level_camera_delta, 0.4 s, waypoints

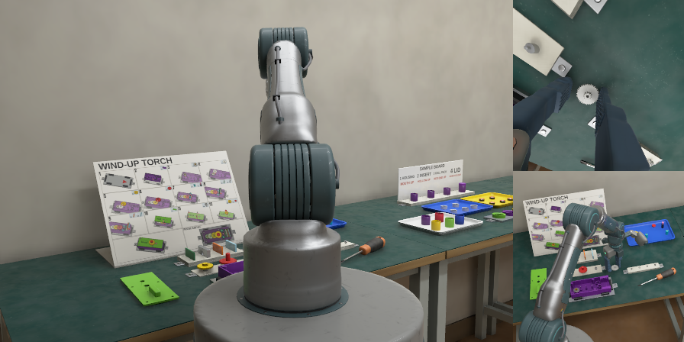R 67 433 1378, 1 100 2, 58 -2 82, 43. Base. Camera 1245, 0 15 99, 100 2 0

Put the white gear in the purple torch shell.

R498477509500470500500 B500500500
